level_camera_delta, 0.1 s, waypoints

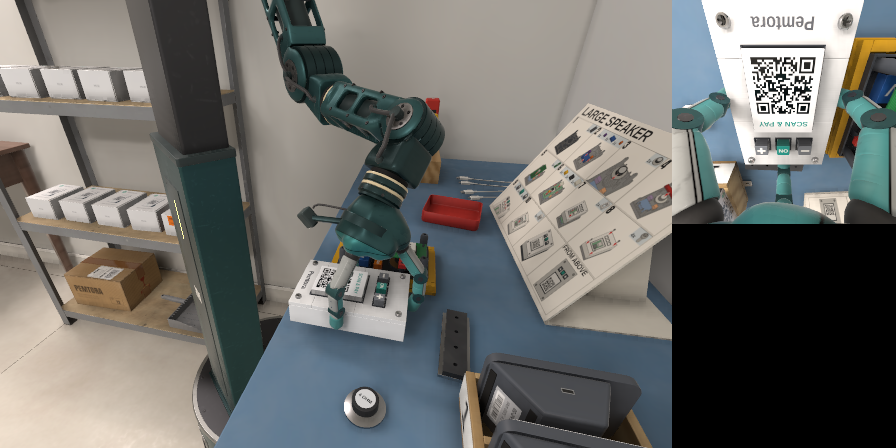R 48 336 394, -1 100 2, 69 -1 72, 114, tips 0 -67 153, 57 33 153, -55 32 153. Base. Camera 1239, 0 48 88, 100 0 0

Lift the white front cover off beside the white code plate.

R499510498498499499485t500516501i477487500m522487499 B500500500
